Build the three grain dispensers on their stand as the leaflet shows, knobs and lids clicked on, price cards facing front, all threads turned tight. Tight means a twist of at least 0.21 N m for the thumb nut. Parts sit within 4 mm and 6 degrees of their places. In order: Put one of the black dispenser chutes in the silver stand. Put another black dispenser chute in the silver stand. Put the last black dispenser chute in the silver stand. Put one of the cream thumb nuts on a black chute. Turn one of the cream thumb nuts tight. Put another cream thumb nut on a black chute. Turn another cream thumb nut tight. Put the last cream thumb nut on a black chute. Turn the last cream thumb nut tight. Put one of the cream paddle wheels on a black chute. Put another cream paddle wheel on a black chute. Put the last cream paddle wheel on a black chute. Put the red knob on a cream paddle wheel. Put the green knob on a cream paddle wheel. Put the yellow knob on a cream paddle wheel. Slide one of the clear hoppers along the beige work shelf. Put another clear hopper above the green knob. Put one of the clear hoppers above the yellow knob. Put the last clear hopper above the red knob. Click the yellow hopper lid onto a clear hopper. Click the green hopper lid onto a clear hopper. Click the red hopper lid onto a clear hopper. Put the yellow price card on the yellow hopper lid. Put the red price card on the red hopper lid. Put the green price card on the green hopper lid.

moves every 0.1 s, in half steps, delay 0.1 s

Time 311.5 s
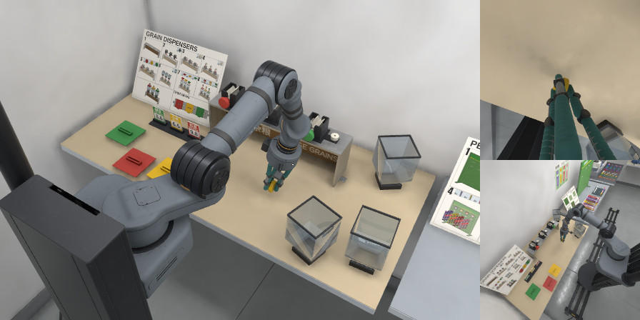C543 R526771513483598512589510544025e521648481

R488452565496564497500
R490448567496568497500
R491448563496568497500
R489450563496570497500
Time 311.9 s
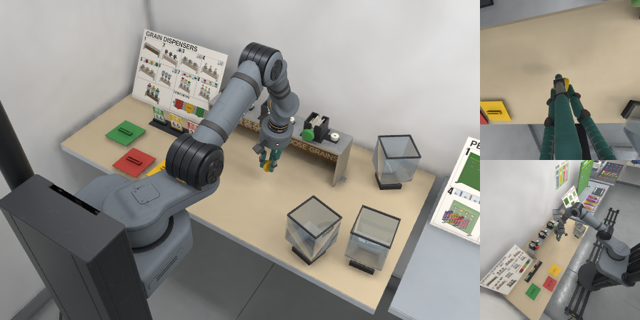C543 R524760528492598516600509496025e512640487

R488450565494570497500
R488450567494570497500
R490450565494570497500
R491450563496568499500
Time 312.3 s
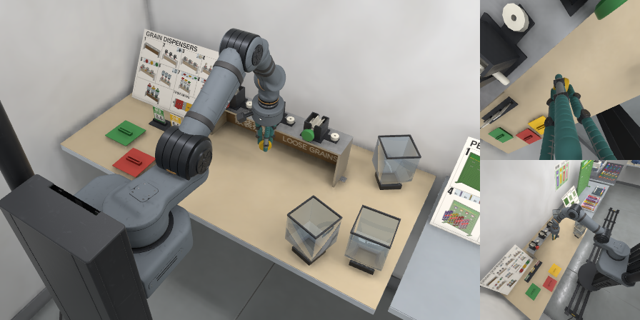C543 R522748542501599515584507446025e500634494

R491450561496566499500
R490458553496558499500
R492470541498544500500
R497484522500524500500
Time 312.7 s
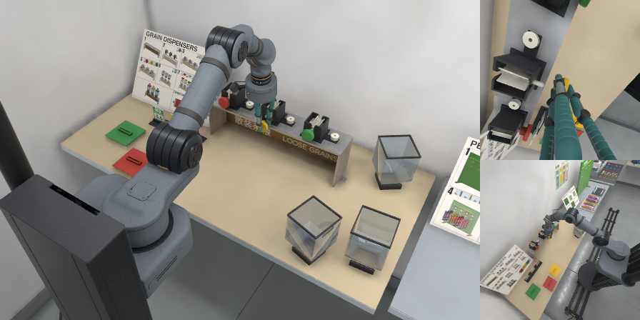C543 R520738554506599510551505414025e492635501

hold
R502500500
hold
R498500502500500500500
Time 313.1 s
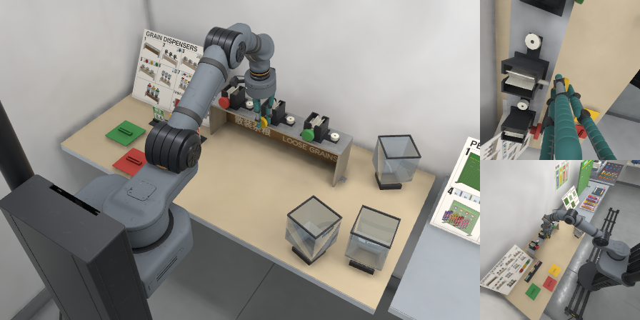C543 R520737556507599510545506411025e490637502

hold
R500500500
hold
hold
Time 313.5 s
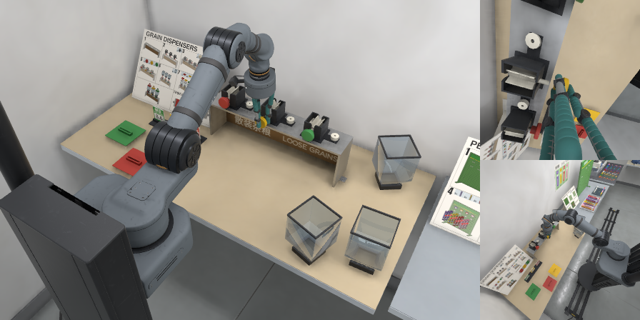C543 R519737556507599510545505411025e490637502

R501500504
R502500510498500502500
R504500513
R508500511
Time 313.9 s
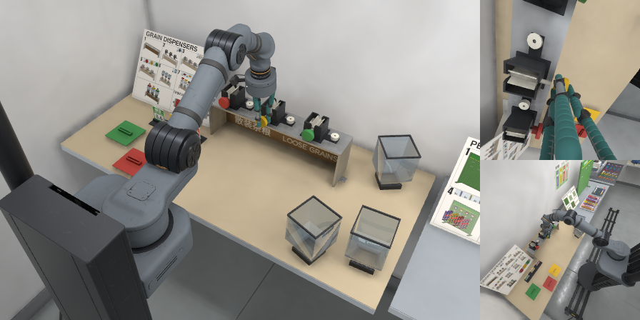C543 R520737557506599509545505411025e491639503

R508500511
R506500511
hold
R502500502
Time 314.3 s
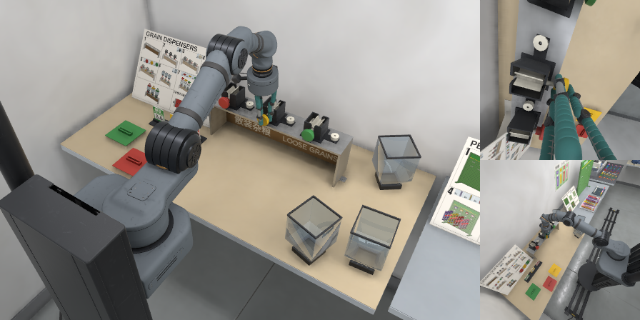C543 R522737560506599509545505411025e491643504

hold
hold
hold
R503500505
